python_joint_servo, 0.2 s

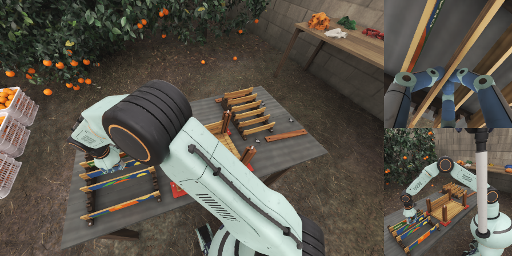R joints -45 43 84 -11 46 -128, 411 411 90, 7 0 -100, -100 0 -7, 4, tips 0 -14 147, 5 5 146, -8 5 145. Torso joints 277. Base. Head -18 52. Camera 44 186 721, 59 -20 -79, -32 -95 0
arm.servo_j([-0.783, 0.743, 1.466, -0.199, 0.795, -2.227])
arm.gripper.move(0.004)
arm.move_thumb(0.000, -0.014, 0.147)
arm.move_index(0.005, 0.005, 0.146)
arm.move_middle(-0.008, 0.005, 0.145)
torso.move(0.277)
base.move(0.000, 0.000, 0.000)
head.move(-0.322, 0.905)

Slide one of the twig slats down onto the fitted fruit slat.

arm.servo_j([-0.789, 0.693, 1.448, -0.188, 0.867, -2.140])
arm.gripper.move(0.000)
arm.move_thumb(0.000, 0.000, 0.140)
arm.move_index(-0.008, -0.004, 0.136)
arm.move_middle(0.006, -0.003, 0.137)
head.move(-0.321, 0.905)
